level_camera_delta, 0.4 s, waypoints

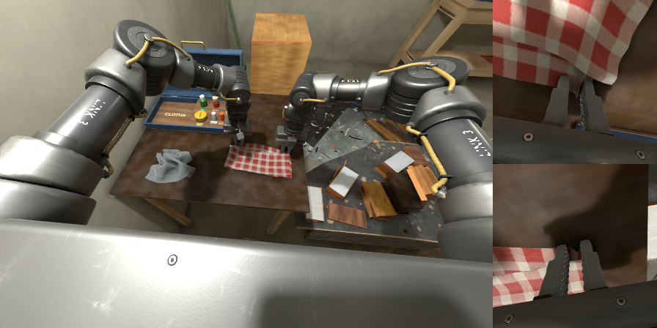R 170 571 429, 0 100 0, 100 0 -9, 15. L -33 572 472, 0 100 0, -100 0 9, 15. Head 5 58. Camera 585, 0 85 53, 100 0 0

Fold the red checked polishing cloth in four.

R490501501500500500485 L511502499500500500487
